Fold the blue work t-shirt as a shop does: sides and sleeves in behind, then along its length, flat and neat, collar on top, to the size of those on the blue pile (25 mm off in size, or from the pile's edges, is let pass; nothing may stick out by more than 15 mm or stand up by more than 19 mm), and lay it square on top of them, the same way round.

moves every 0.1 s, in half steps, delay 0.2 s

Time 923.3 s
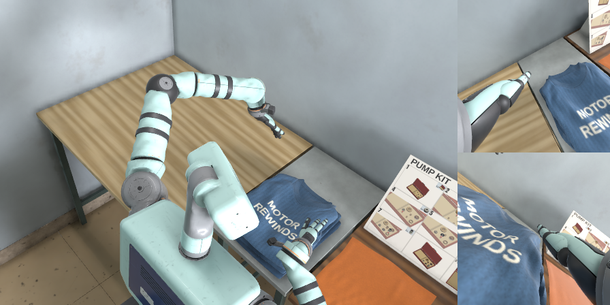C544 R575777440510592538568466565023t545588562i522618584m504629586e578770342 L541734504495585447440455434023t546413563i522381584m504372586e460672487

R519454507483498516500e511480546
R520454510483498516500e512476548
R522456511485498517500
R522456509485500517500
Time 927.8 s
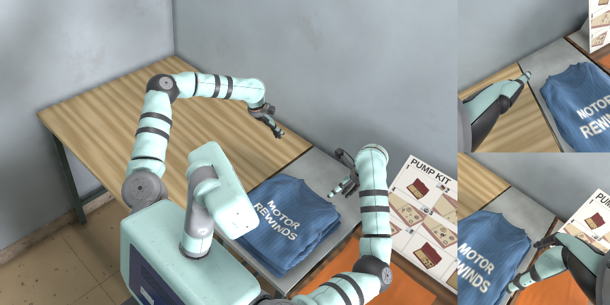C544 R594736450450585487566548558080t520493605i518586605m504591606e596723376 L541735504495585447440455434023t546413563i522381584m504372586e460672487

R500498496501498498500t498500500i500502499m500498499
R498498495504496497500
R498500495506496496500t500502501i500501500m500498500
R501500494506494496500i500502499
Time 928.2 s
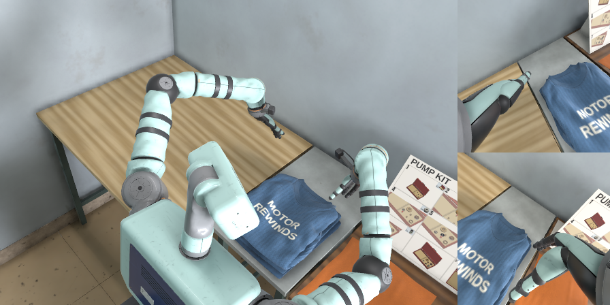C544 R594736450450586487566547559080t513490603i517586605m504589606e596723376 L541735504495585447440455434023t546413563i522381584m504372586e460672487

R502500492504492495500t500503501i500501500m500498501
R502500492507492495500t500510502i500495501m500495500
R500502491510490494500t500503501i500499501m500501500
R500504491509488491500t500506501i500497501m499500500
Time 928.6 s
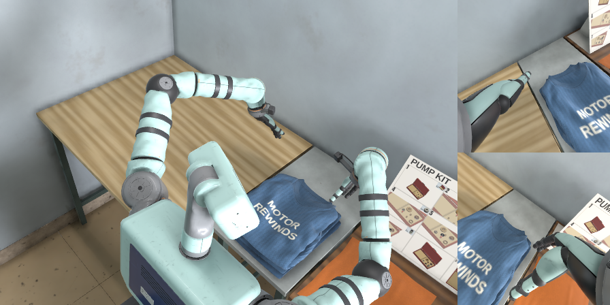C544 R594737449453588488564543564080t513492604i517586605m504587606e596726375 L541735504495585447440455434023t546413563i522381584m504372586e460672487

R500504491512486490500t500498499i500501499m500499500
R501504489512486490500t500504501i500498501
R501504489512486490500t500498499i500501499m500499499
R501506489512484488500i500501499m500498500
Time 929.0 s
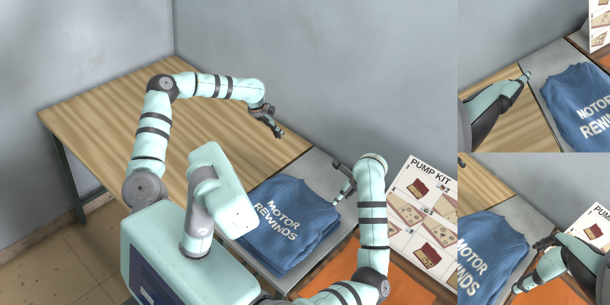C544 R595738448461592492560532574074t513497605i517583606m503585606e596733372 L541735504495585447440455434023t546413563i522381584m504372586e460672487

R500508487514482489500t499499499i500500499m500497500e487540491
R500508487514482489500t499503500i500499500
R499508488515482487500t500512501i500493501m500495500
R501510489516480486500t500501500i500499500m500499500
